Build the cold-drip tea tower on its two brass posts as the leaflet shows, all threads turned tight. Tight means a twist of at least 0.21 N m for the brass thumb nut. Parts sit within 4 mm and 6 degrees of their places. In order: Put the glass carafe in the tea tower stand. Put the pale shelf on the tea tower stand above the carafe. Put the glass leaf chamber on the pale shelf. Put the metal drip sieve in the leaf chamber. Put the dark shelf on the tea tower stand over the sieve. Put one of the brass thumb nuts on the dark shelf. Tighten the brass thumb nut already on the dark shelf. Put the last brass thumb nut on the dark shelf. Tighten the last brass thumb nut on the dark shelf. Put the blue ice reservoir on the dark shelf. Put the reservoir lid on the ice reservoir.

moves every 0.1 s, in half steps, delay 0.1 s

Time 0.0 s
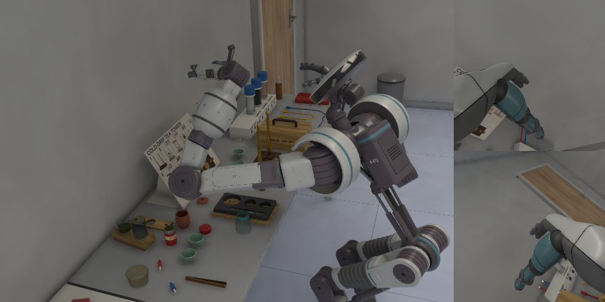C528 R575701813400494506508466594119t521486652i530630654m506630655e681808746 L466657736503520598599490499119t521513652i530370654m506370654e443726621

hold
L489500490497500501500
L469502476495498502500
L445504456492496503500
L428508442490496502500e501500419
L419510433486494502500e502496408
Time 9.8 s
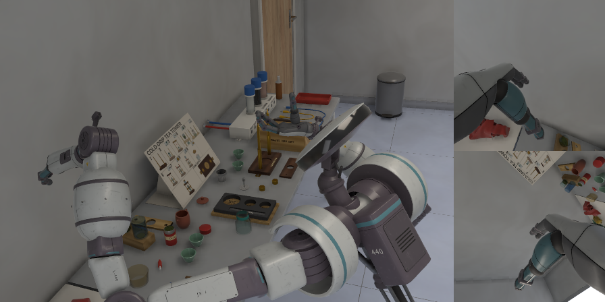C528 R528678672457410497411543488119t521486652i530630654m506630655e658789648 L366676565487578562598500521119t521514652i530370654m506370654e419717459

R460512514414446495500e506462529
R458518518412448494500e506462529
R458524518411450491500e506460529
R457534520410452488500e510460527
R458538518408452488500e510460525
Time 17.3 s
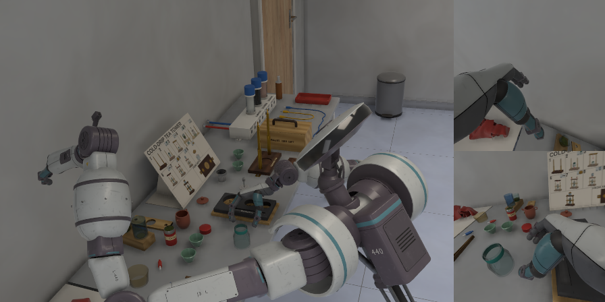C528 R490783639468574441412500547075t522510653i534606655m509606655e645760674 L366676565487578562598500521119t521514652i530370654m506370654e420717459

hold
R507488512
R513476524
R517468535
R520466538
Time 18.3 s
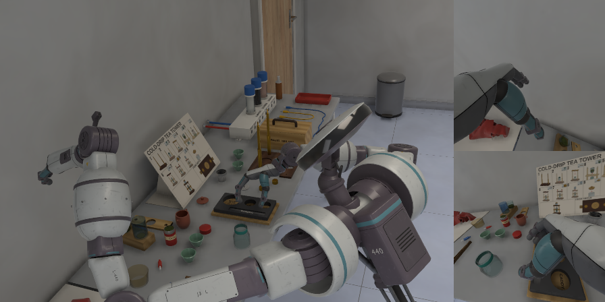C528 R499769655468574441412500547075t522510653i534606655m509606655e654747676 L366676565487578562598500521119t521514652i530370654m506370654e420717459

hold
hold
R500500500
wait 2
R494496480500492500500
R488492455501484498500
R477492432501474498500
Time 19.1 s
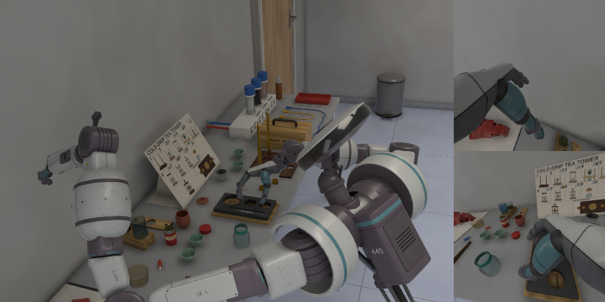C528 R499768653470574440410500544075t522510653i534606655m509606655e652748676 L366676565487578562598500521119t521514652i530370654m506370654e420717459

R471494422501470498500
R467502429500472500500
R471508449500478500500
R483508474
hold
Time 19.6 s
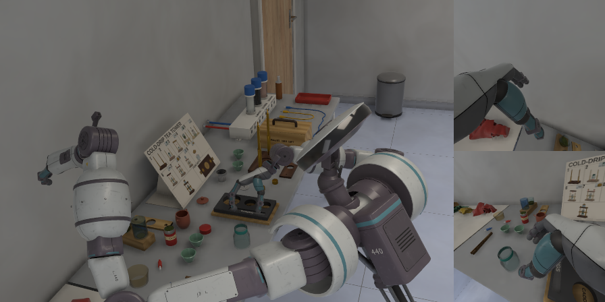C528 R493769637485575436403500524075t522510653i534606655m509606655e638755678 L366676565487578562598500521119t521514652i530370654m506370654e420717459

hold
hold
R500500500
hold
R499502497e498494504
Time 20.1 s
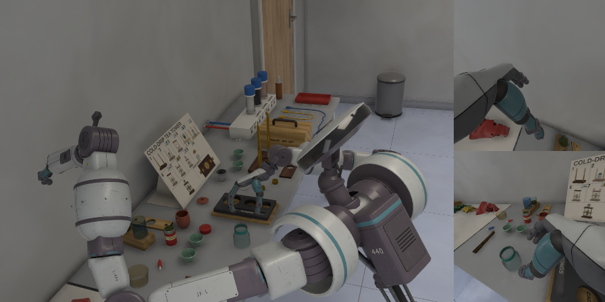C528 R493769637485575436403500524075t522510653i534606655m509606655e638755678 L366676565487578562598500521119t521514652i530370654m506370654e420717459

R495512482
R491524463
R485540442500498500500
R483546432
R484544439
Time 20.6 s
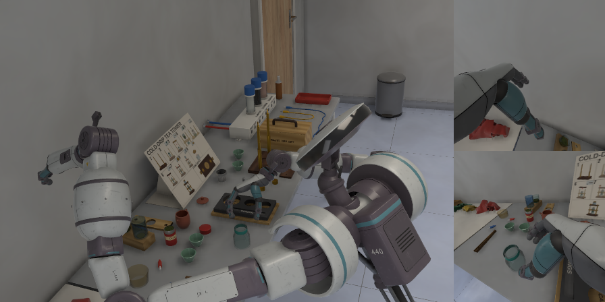C528 R491775628485575436403500523075t522510653i534606655m509606655e635759678 L366676565487578562598500521119t521514652i530370654m506370654e419717459

R489536453499500502500
R491530463
R494526471
R495516482
hold
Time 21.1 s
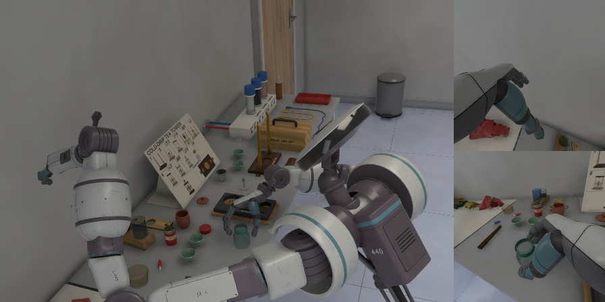C528 R488783618485575435403500523075t522510653i534606655m509606655e632765675 L366676565487578562598500521119t521514652i530370654m506370654e419717459

hold
R502500501
hold
hold
Rt500503500i500497500m500496500
Rt500504500i500495500m500495500
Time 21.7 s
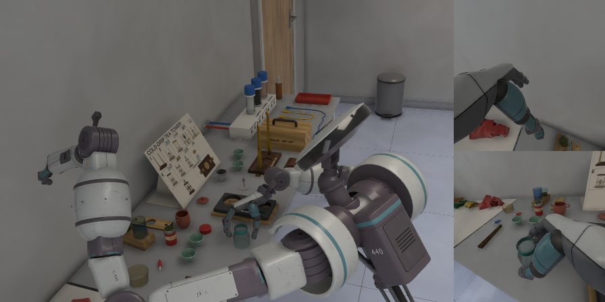C528 R488783618485575435403500523075t522510653i534606655m509606655e632765675 L366676565487578562598500521119t521514652i530370654m506370654e419717459

Ri500495500m500495500
Rt500504500i500495500m500495500
Rt500504500i500495500m500495500
Ri500495500m500495500
Rt500504500i500495500m500495500
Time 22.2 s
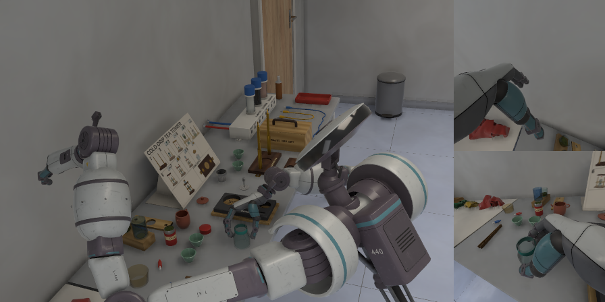C528 R488783618485575435403500523062t522516653i534598655m509598655e632765675 L366676565487578562598500521119t521514652i530370654m506370654e419717459

Rt500504500i500495500m500499500
Rt500499500i500495500
Ri500499500
Rt500507499i500498499m500496499
Rt500515498i499495499m500493498
Rt501520498i499492499m500491498
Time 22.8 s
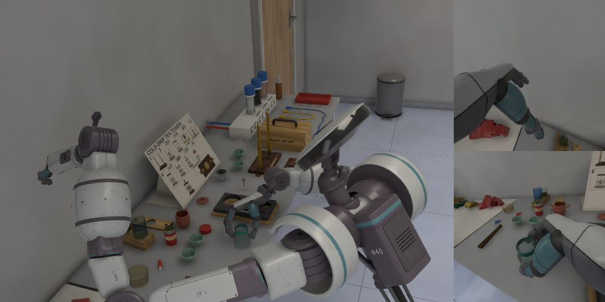C528 R488783618485575435403500523057t522517653i534593654m509596654e632765675 L366676565487578562598500521119t521514652i530370654m506370654e419717459

Rt501518498
Rt501518498i499491499m499490498
R500498500m499489498
R500488500
R500470500m500490498
R501450512500504500500e498472513
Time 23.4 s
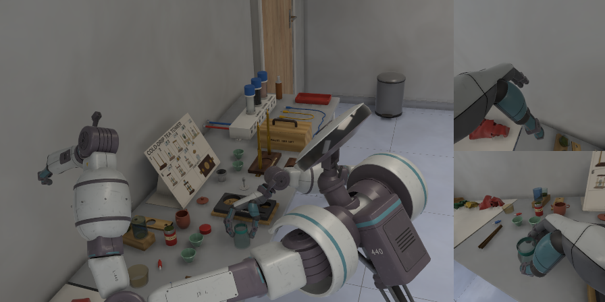C528 R488781617485575435403500523055t521518653i533593655m509595655e631764676 L366676565487578562598500521119t521514652i530370654m506370654e419717459

R503432530500512500500
R507430556500524500500
R514442578500532500500
R520454594500538500500
R524464598500540500500
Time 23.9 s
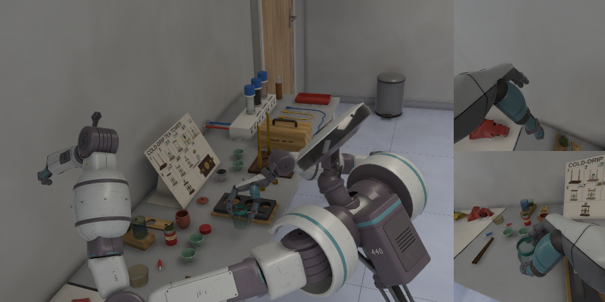C528 R490766633471575440410500543055t521518653i533593655m509595655e639755678 L366676565487578562598500521119t521514652i530370654m506370654e420717459

R528470600500540500500
R533476600500540500500e563460492
R537482599501542498500e562456492
R539486600501542498500
R542490602500540500500
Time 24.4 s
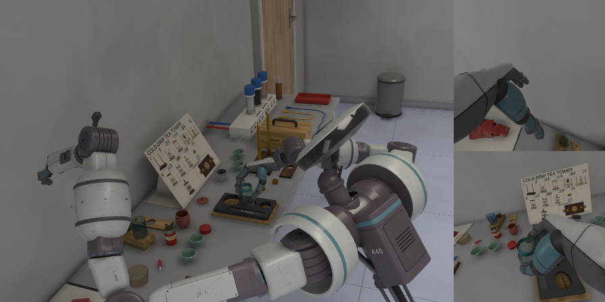C528 R497760656454575452428500570055t521518653i533593655m509595655e652747677 L366676565487578562598500521119t521514652i530370654m506370654e420717459

R545496601500540500500
R547500602500540500500
R549502603501540498500
R551506604501540498500
R551508602503542499500e535474486
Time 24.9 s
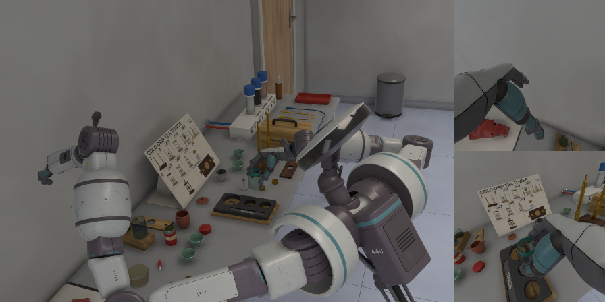C528 R509759686439575473460501592055t521518653i533593655m509595655e668738672 L366676565487578562598499521119t521514652i530370654m506370654e420717459

R551512602502542501500e528478487
R551512604500540500500e525480490
R551514604501540498500
R549514603501540498500
R547518602501540498500
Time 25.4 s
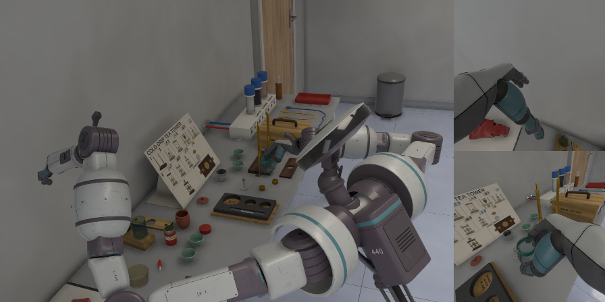C528 R522762713434575496494500600055t521518653i533593655m509595655e674734669 L366676565487578562598500521119t521514652i530370654m506370654e420717459

R546518604501540498500
R544522603501540498500
R542524604501538498500e481520507
R537528604500538500500e473526510
R534530605502538501500e468530511
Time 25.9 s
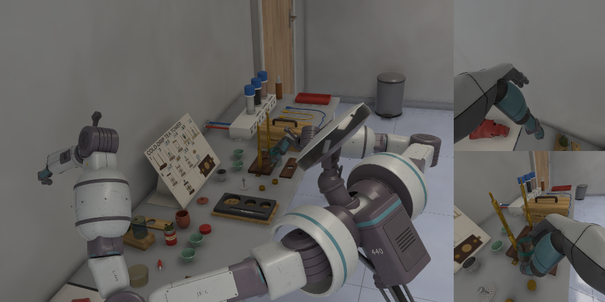C528 R534767741436575517527501596055t521518653i533593655m509595655e671737670 L366676565487578562598500521119t521514652i530370654m506370654e420717459

R529532593501534498500e465532512
R520530574501526498500
R511520547501518498500
hold
R498502504
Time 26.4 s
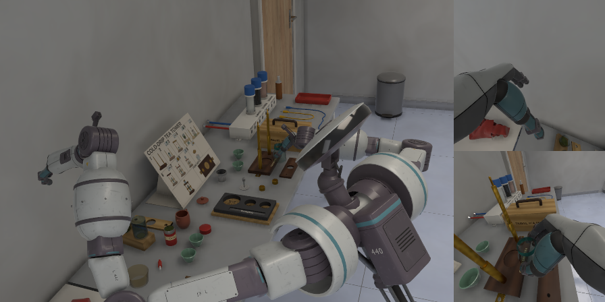C528 R539773758441575530546501589055t521518653i533593655m509595655e665743672 L366676565487578562598500521119t521514652i530370654m506370654e419717459

hold
hold
hold
R481502511
R463506522
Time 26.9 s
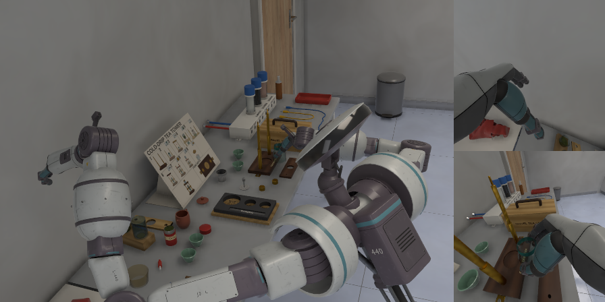C528 R538773758441575530546500589055t521518653i533593655m509595655e663744673 L366676565487578562598500521119t521514652i530370654m506370654e419717459

R448510531
R442510534
R441508536e432528518
R445510532e437522517
R463514522
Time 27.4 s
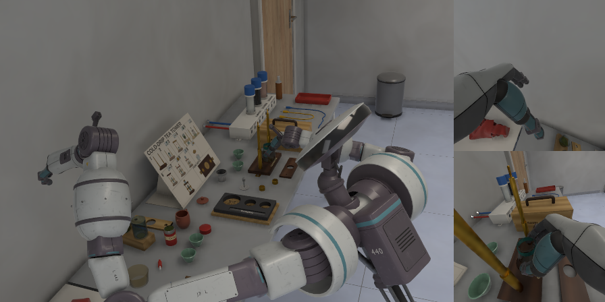C528 R523776767441575530546501589055t521518653i533593655m509595655e647752677 L366676565487578562598500521119t521514652i530370654m506370654e419717459

R480520510
R496524503
R500524500502500501500
R502520501
hold
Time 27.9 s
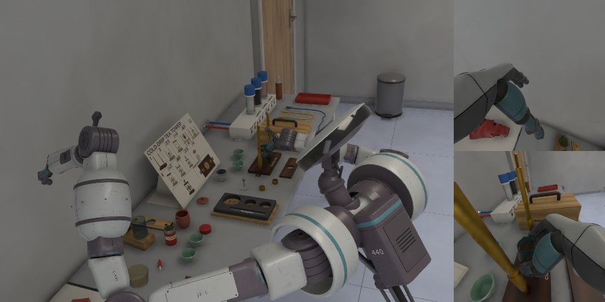C528 R521779767441574531546500589055t522518653i533592654m509595654e644755677 L366676564487578562598500521119t521514652i530370654m506370654e419717459

hold
hold
R496512503t501514498i499494499m500493498
R499506502t500505500i500498500m500498500
R517498492t500499500i500501500m500501500
R538488480
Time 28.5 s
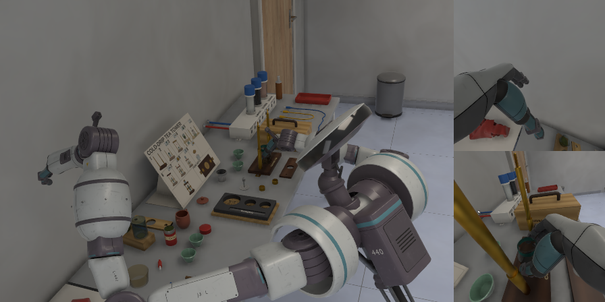C528 R522780767441575530546500589057t522516653i534592654m509595655e645755677 L366676565487578562598500521119t521514652i530370654m506370654e419717459

R561476469i500501500m500501500e568462488
R573472464t500499500i500501500m500501500e581452483
R571472463t500497500i500504500m500504500e577450481
R559478468t500495500i500509500m500507500e566454483
R535486481t500496500
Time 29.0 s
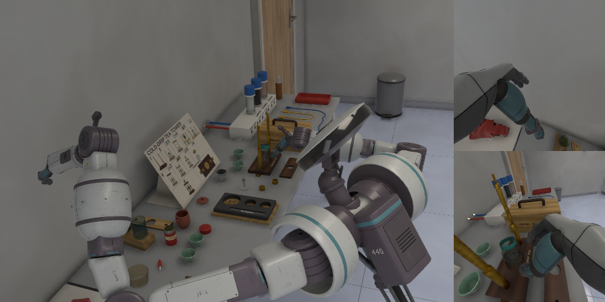C528 R538773759441574531546499589064t522514653i534598655m509599655e663744672 L366676564487578562598500521119t521514652i530370654m506370654e420717459

Rt500499500m500504500
Ri500502500
hold
hold
R482508509
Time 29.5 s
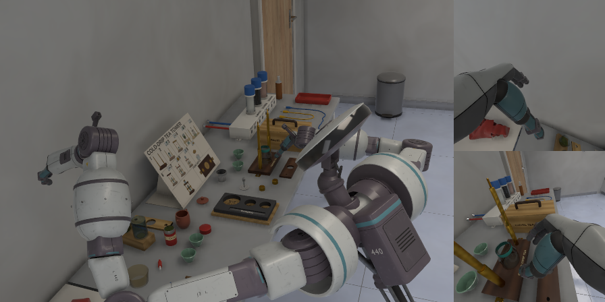C528 R540772758441575530546500589070t522512653i534603655m509603655e665742672 L366676565487578562598500521119t521514652i530370654m506370654e419717459

R462516520
R444524529
R441524532
R447520528
R457518521e450522512
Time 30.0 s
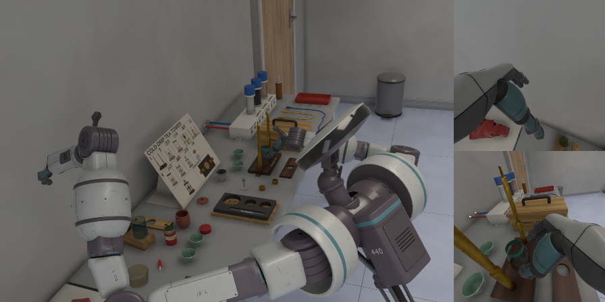C528 R528778765441575530545500589070t522512653i534603655m509603655e651752675 L366676565487578562598500521119t521514652i530370654m506370654e419717459

R465514519
R469514514
R480510508
hold
hold
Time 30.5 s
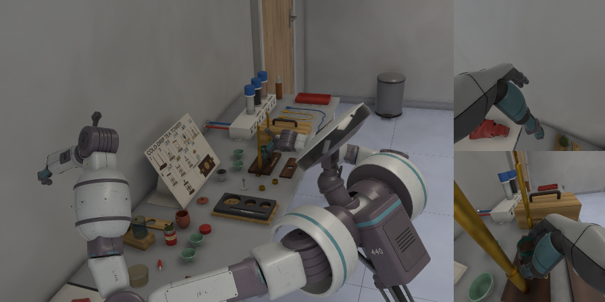C528 R521780768441575530546500589070t522512653i534602655m509603655e644755677 L366676565487578562598500521119t521514652i530370654m506370654e419717459

Ri500501500
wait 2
Rt500504500i500497500m500496500
Rt500505500i500495500m500495500
Rt500505500m500495500
Rt499500500i500495500m500495500
